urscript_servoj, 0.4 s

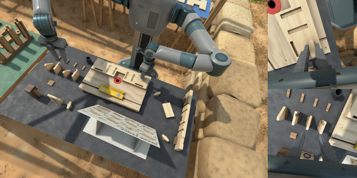R joints 120 50 -123 94 -72 81 26, 623 -379 1000, -1 0 -100, -18 98 0, 42. L joints 98 35 -101 129 -89 81 -7, 454 121 907, 0 0 -100, -98 19 0, 19. Torso joints 660. Base. Camera 1047 154 1748, -48 -6 -87, -34 93 13
servoj([2.0934, 0.8800, -2.1387, 1.6405, -1.2544, 1.4099, 0.4595]) # right
rq_move(172) # right
servoj([1.7060, 0.6034, -1.7592, 2.2511, -1.5566, 1.4122, -0.1251]) # left
rq_move(217) # left
set_torso([0.660])
set_base([0.000, 0.000, 0.0000])

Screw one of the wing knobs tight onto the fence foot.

servoj([2.0951, 0.8802, -2.1383, 1.6406, -1.2536, 1.4116, 0.4593]) # right
servoj([1.7081, 0.6023, -1.7632, 2.2524, -1.5545, 1.4115, -0.7676]) # left
rq_move(142) # left
set_base([0.000, 0.000, 0.0005])
